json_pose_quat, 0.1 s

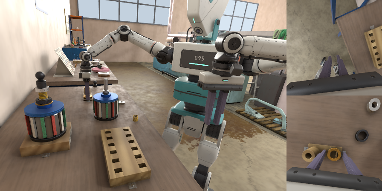R 346 -638 25, 0 0 -100, 65 76 0, 72. L 476 154 157, 0 0 -100, 59 -80 0, 22. Base. Camera 1049 208 419, -81 -48 -33, -53 85 6
{"right": {"position": [0.346, -0.638, 0.025], "rotation": [0.002, -0.346, -0.938, 0.000], "gripper": 0.072}, "left": {"position": [0.476, 0.154, 0.157], "rotation": [0.002, -0.950, -0.313, 0.000], "gripper": 0.022}, "base": [0.000, 0.000, 0.000]}

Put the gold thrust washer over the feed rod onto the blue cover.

{"right": {"position": [0.347, -0.638, 0.024], "gripper": 0.045}}
